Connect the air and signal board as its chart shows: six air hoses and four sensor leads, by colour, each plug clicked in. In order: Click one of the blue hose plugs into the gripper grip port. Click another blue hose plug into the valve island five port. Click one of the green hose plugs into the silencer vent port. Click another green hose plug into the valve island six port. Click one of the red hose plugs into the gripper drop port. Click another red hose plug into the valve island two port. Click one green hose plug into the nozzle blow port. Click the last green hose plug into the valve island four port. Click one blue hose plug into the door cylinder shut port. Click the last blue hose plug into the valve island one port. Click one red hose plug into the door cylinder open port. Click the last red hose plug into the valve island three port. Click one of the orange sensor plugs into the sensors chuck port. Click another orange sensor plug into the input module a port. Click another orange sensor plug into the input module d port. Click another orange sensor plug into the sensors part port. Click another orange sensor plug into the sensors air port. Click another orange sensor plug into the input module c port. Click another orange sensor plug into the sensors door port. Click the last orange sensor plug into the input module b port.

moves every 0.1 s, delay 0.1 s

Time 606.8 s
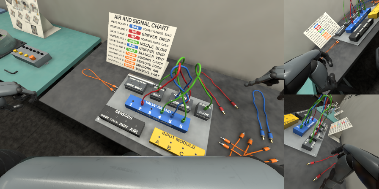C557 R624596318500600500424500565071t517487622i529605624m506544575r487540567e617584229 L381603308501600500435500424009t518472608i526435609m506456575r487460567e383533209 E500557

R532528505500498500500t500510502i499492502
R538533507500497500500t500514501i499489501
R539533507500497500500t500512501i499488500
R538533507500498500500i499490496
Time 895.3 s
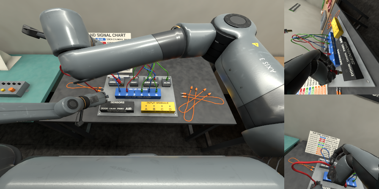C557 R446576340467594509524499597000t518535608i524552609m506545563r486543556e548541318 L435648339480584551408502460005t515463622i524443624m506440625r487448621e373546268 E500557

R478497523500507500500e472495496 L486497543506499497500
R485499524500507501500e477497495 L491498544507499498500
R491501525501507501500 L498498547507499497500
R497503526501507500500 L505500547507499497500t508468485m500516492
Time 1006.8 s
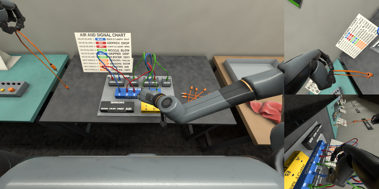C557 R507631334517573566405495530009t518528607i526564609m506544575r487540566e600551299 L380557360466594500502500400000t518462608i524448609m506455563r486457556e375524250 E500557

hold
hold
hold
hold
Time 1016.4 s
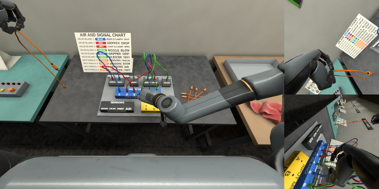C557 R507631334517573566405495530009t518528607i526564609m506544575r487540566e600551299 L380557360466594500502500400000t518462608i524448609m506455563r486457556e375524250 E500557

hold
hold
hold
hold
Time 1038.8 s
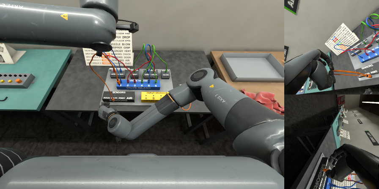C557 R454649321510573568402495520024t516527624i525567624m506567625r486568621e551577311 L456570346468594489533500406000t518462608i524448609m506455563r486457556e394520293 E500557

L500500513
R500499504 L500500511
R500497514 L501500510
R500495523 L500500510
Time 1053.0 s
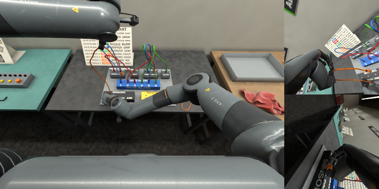C557 R450662346509578562402494521017t516530624i525563625m506563625r486564621e548581309 L456569354468594489533500406000t518462608i524448609m506455563r486457556e397522296 E500557

Rt500504500i499494500m500495500r500495500
Rt500504500i499494500m500495500r500495500
Rt501500500i499494500m500495500r500495500
Rt501508498i500495498m500498499r501494500
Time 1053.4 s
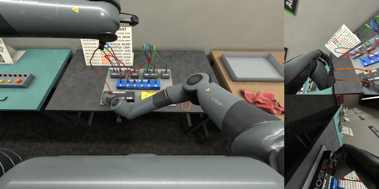C557 R450661346509578562402494521009t516533624i524558625m506558625r486558621e548581309 L456569354468594489533500406000t518462608i524448609m506455563r486457556e397522296 E500557

Rt503523491i499488494m500495497
Rt505536483i499482491m500492495
Rt505537481i498480490m500490494
Rt506535483i498479490m500487494r500499500
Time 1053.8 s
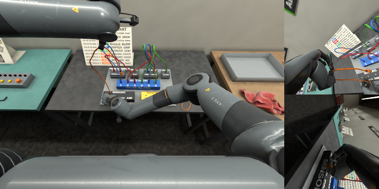C557 R450662346509578562402494521005t516536623i524556624m506559625r487553621e548581309 L456569354468594489533500406000t518462608i524448609m506455563r486457556e397522296 E500557

Rt506533483m500486493
Rt507532484m500485493
hold
hold
hold
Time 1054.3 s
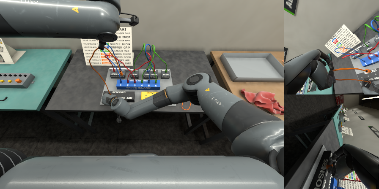C557 R450662346509578562402494521004t515537622i524556624m506560625r487552621e548581309 L456569354468594489533500406000t518462608i524448609m506455563r486457556e397522296 E500557

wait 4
R501499500t508532484m500484492
R501492500 L500497498
R500484499501500501500 L500494497
R501481500504500503500 L500494499
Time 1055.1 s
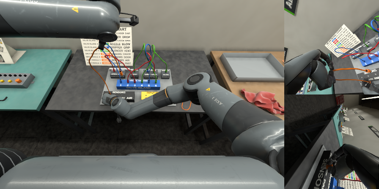C557 R450660346509578562402494521004t515537622i524556624m506560625r487552621e549580310 L456569354468594489533500406000t518462608i524448609m506455563r486457556e397522296 E500557

R501483502506500505500e508497501 L501497501
R503489506508500506500e508502499 L502503505
R504495510509500506500 L503509509
R505503512506500504500 L503515511e506503506
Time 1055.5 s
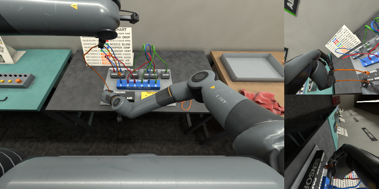C557 R451653348504572569403486520004t515537622i524556624m506560625r487552621e552580310 L456568355468594490533501406000t518462608i524448609m506455563r486457556e397522297 E500557

R505508511503500503500 L503519510
R503511508 L502518507
R502512504501500500500 L502515504
R500510501 L501511501
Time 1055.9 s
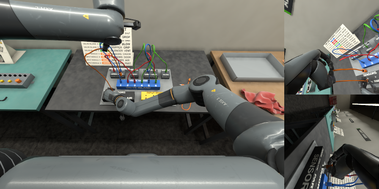C557 R453655352501568573404480519004t515537622i524556624m506560625r487552621e554583308 L458575359468594489533500406000t518462608i524448609m506455563r486457556e399523299 E500557

R500508500t509532484 L500507500
L500503499
L500502500
hold
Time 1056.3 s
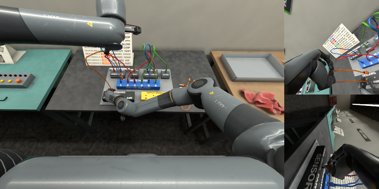C557 R452658353501567574404480519004t515537622i524556624m506560625r487552621e553585308 L458579359468594490533501406000t518462608i524448609m506455563r486457556e399525301 E500557

hold
hold
hold
Rm500483491 L499500502
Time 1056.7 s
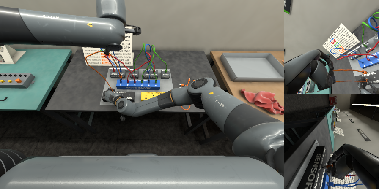C557 R452658353501567574404480519004t515537622i524556624m506560625r487552621e553585308 L458579359468594490533501406000t518462608i524448609m506455563r486457556e399525301 E500557

L499500503
hold
hold
hold
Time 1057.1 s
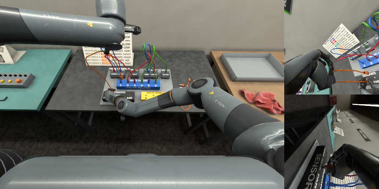C557 R452658353501567574404480519004t515537622i524556624m506560625r487552621e553585308 L458579359468594490533501406000t518462608i524448609m506455563r486457556e399525301 E500557

hold
hold
hold
hold
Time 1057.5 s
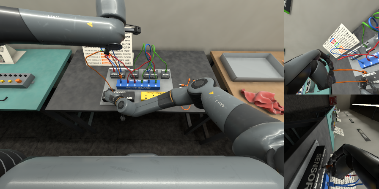C557 R452658353501567574404480519004t515537622i524556624m506560625r487552621e553585308 L458579360468594490533501406000t518462608i524448609m506455563r486457556e399525301 E500557

hold
hold
hold
hold
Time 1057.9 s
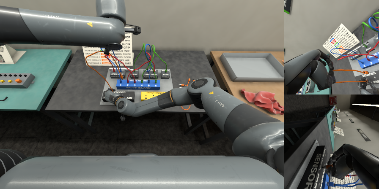C557 R452658353501567574404480519004t515537622i524556624m506560625r487552621e553585308 L458579359468594490533501406000t518462608i524448609m506455563r486457556e399525301 E500557

Rt510532484
hold
hold
hold
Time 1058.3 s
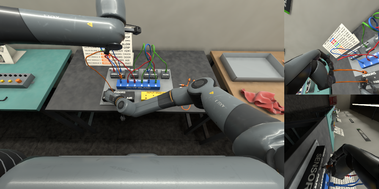C557 R452658353501567574404480519004t516537622i524556624m506560625r487552621e553585308 L458579360468594490533501406000t518462608i524448609m506455563r486457556e399525301 E500557

hold
hold
hold
hold
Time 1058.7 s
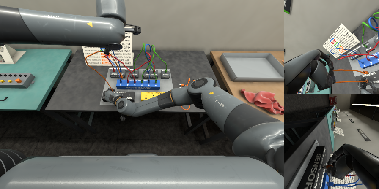C557 R452658353501567574404480519004t516537622i524556624m506560625r487552621e553585308 L458579360468594490533501406000t518462608i524448609m506455563r486457556e399525301 E500557

hold
hold
hold
hold
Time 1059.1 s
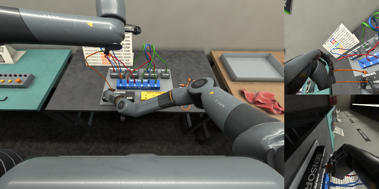C557 R452658353501567574404480519004t516537622i524556624m506560625r487552621e553585308 L458579360468594490533501406000t518462608i524448609m506455563r486457556e399525301 E500557

R499503503499498503500
R499501505499497505500
R499502505499498504500
R498503505
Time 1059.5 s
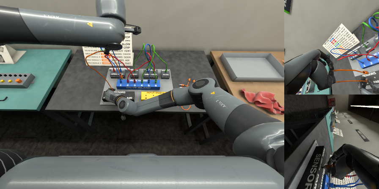C557 R452657353497567574404477517004t516537623i524556624m506559625r487552621e555585307 L458579359468594490533501406000t518462608i524448609m506455563r486457556e399525301 E500557

R498503504
R499504504500500500500
R499504504
R498502503
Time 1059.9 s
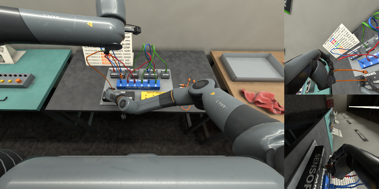C557 R452658355495568574404476516004t517536623i524556624m506559625r487552621e554586307 L458579359468594490533501406000t518462608i524448609m506455563r486457556e400525301 E500557

R498502504
R497502505
R498503503 L499501501
R499504501t505535482i498478490m500487494r500498500
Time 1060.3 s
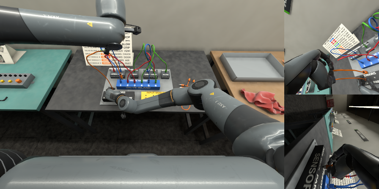C557 R451658356495568574404476516004t517537623i524556624m506559625r487552621e553586307 L458579360468594490533501406000t518462608i524448609m506455563r486457556e399525301 E500557

R500505500e498500499
R500505500e497500500
hold
hold
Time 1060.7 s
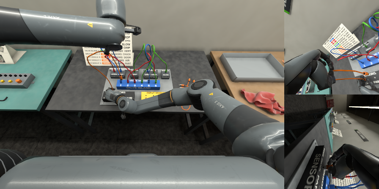C557 R451659355495567574404475516004t514537622i524556625m506560626r487551621e553586307 L458579359468594490533501406000t518462608i524448609m506455563r486457556e400525300 E500557

hold
hold
hold
hold
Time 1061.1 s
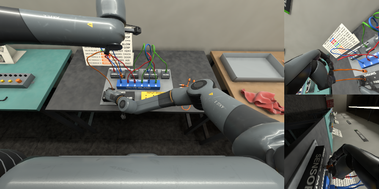C557 R451659355495567574404475516004t514538622i524555625m506561626r487551621e553586307 L458579359468594490533501406000t518462608i524448609m506455563r486457556e400525301 E500557

hold
hold
hold
hold
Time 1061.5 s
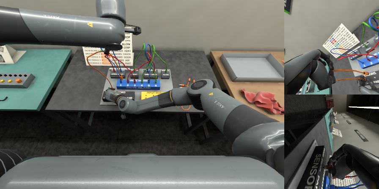C557 R451659355495567574404475516004t514538622i524555625m506561626r487551621e553586307 L458579359468594490533501406000t518462608i524448609m506455563r486457556e400525301 E500557

hold
hold
hold
hold
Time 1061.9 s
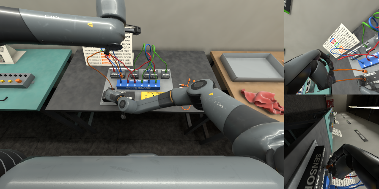C557 R451659355495567574404475516004t514538622i524555625m506561626r487551621e553586307 L458579359468594490533501406000t518462608i524448609m506455563r486457556e400525301 E500557

hold
hold
hold
hold
